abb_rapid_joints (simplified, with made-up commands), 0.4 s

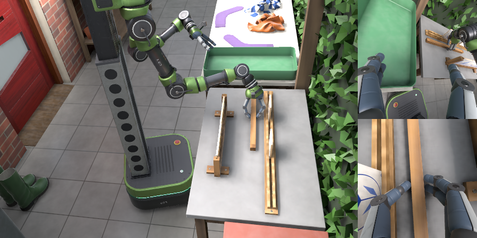R joints -7 11 85 139 68 17, 567 -299 23, -14 -50 -86, -96 27 0, 27, tips 0 -22 145, 12 22 147, -12 21 147. L joints 22 -17 130 80 -102 65, 429 143 192, 60 -51 -62, -33 -86 38, 126, tips 0 75 145, 12 -74 147, -12 -74 147. Torso joints 636. Base. Camera 168 -1556 1220, 1 74 -67, 99 -11 -11
T_ROB_R: MoveAbsJ [-6.6,10.7,85.3,138.7,68.1,17.1], v10, fine, tool0;
T_ROB_R: g_MoveTo 26.5;
T_ROB_R: Set_thumb [0.0,-22.2,145.5];
T_ROB_R: Set_index [11.5,21.6,146.6];
T_ROB_R: Set_middle [-11.5,21.2,146.7];
T_ROB_L: MoveAbsJ [22.1,-17.5,129.7,80.4,-101.6,65.4], v10, fine, tool0;
T_ROB_L: g_MoveTo 126.1;
T_ROB_L: Set_thumb [0.0,75.2,145.4];
T_ROB_L: Set_index [11.5,-74.1,146.5];
T_ROB_L: Set_middle [-11.5,-74.1,146.5];
Set_torso [636.2];
Set_base [0.0,0.0,0.0];

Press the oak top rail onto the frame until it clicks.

T_ROB_R: MoveAbsJ [-6.4,10.7,85.1,139.1,67.8,17.2], v10, fine, tool0;
T_ROB_R: g_MoveTo 7.3;
T_ROB_R: Set_thumb [0.0,-10.7,142.1];
T_ROB_R: Set_index [11.5,11.7,144.1];
T_ROB_R: Set_middle [-11.5,12.8,144.2];
T_ROB_L: MoveAbsJ [22.0,-17.4,129.6,80.3,-101.6,65.4], v10, fine, tool0;
Set_base [0.0,0.1,0.0];
